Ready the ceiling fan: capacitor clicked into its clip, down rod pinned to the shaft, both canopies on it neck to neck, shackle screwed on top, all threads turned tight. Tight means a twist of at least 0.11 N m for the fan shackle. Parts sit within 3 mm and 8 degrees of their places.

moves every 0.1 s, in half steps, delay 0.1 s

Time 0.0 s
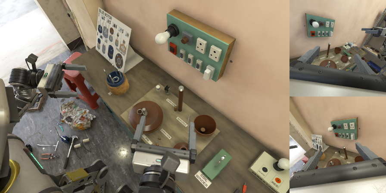C556 R498603296518524595598504481110e496652207 L426615346598517496497498400110e327661365

hold
B502500495
B509500481
B517499463
R504502500 B524499448
L504500500 B528499439
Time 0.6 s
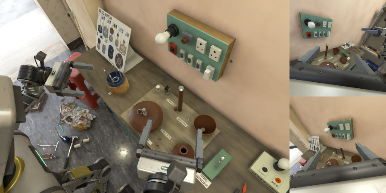C556 R504603291525524594596504473110e496652204 L435615346598517489489498401110e336661370

R501500498 L503500499 B530499436
B528498439
B524498448
R498500499 B517499462
B509500480
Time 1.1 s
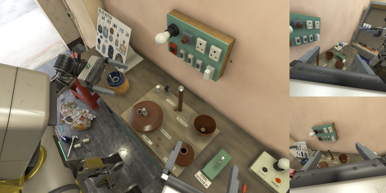C556 R519603273545524586588504453110e491652190 L464616342593517468468498405110e372661388

R496498502
L495498501
hold
hold
hold
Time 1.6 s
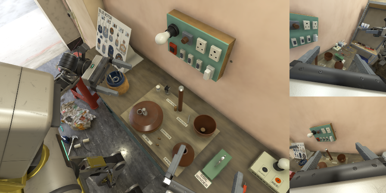C556 R520603272546524585587504452110e490652188 L466615342593517467466498406110e378661390

L500502500500506504500
L499508502501512510500
L500530512504512516500
L502554524508510521496
L503578542508498521500
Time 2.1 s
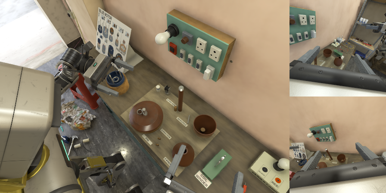C556 R520603272546524585587504451110e490652188 L466620344588526460460496408109e377659390

L506596553507484519486
L509604559508476514500
L509602562508472514487
L511602563506472513500
L511600563505472510488
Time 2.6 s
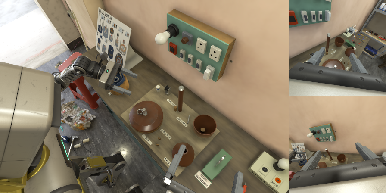C556 R520603272546524585587504452110e490652188 L468645359588542478477498403079e363663387

L514600562505472510500
L515598563504474509487
L517598564501474510500
L519596565501474510494
L523594563501476510500
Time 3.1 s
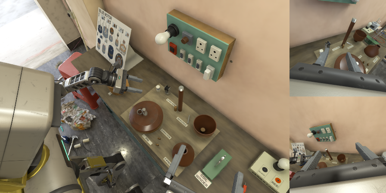C556 R520603272546524585587504451110e490652188 L472672376586550500501499400048e357671379

L525592562501478510500
L528584557499480509500
L529572548500482507500
L526550534500486504500
L521530520499490502500
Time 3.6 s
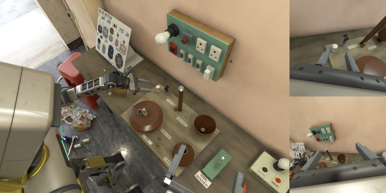C556 R520603272546524585587504451110e490652188 L479695391581557516519500402048e364679373

L512514507
hold
hold
hold
hold
L513510506
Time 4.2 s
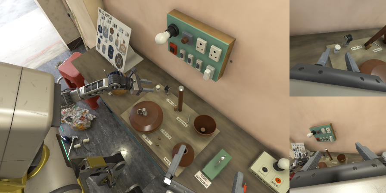C556 R520603272546524585587504451110e490652188 L481697392580557518522500402048e368681372

L526520507
L535526507
L537526508
L531522507
L523516505
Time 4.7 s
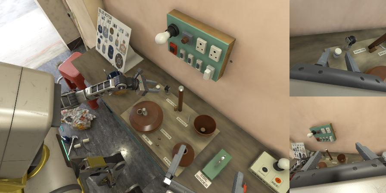C556 R520603272546524585587504451110e490652188 L489703394580557518522500402048e374683371

L512508503
hold
hold
L498500499500500500460
L500500500500500500460
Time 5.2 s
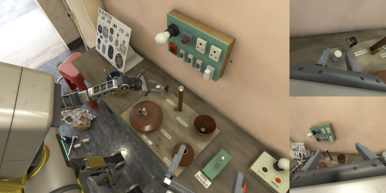C556 R520603272546524585587504451110e490652188 L491704395580557518522500402047e377683370

L500500500500500500473
hold
hold
hold
L498480499500502500500
L496458495500506500500
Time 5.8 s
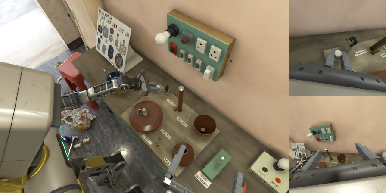C556 R520603272546524585587504451110e490652188 L491704394580557518522500402020e377683370

L486444480500516500500
L476442459500526500500
L463446442500534500500
L452452429500538500500
L445458417500540500500
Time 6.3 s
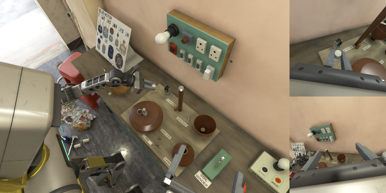C556 R520603272546524585587504452110e490652188 L485690385582557501501500400020e371677377

L443464414499540502500
L442472411499540502500
L443480409500540500500
L453494413498536499500
L465506423498532499500
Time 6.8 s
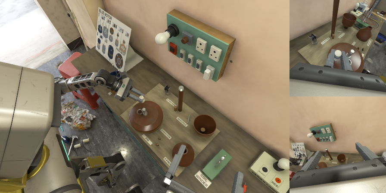C556 R520603272546524585587504452110e490652188 L469682361577557473466501406020e358668382

L483518447500524500500
L497522470500516500500
L503516488499508502500
hold
L500502500500500500500
